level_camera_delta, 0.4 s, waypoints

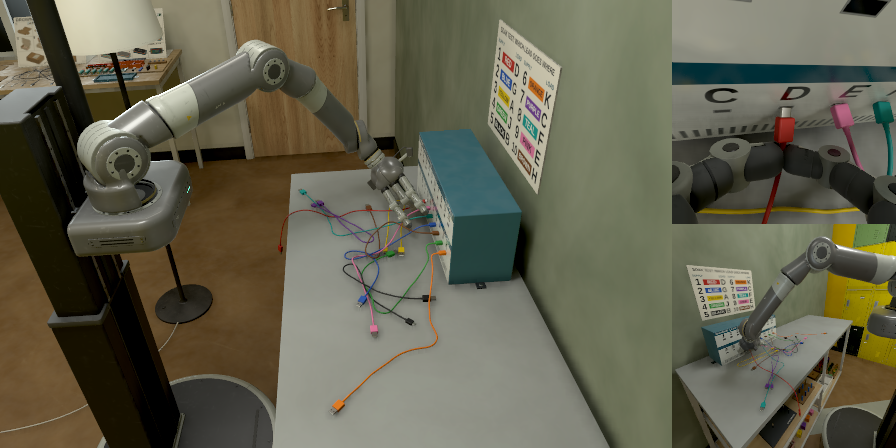R 197 842 1338, 64 71 -30, -17 -25 -95, 0, tips 0 -12 158, 30 103 172, 0 8 160, -30 102 172. Base. Camera 893, -3 55 83, 100 5 0

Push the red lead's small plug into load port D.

R501500500t500504498i500503498m500495497r500504498 B500500500
